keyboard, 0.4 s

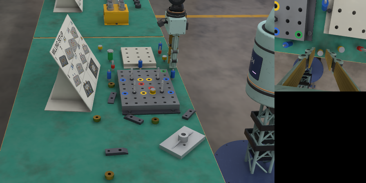R 203 871 1801, 1 100 0, -11 0 99, 42. Camera 904, 2 50 86, 100 -3 0

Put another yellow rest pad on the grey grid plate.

> x40
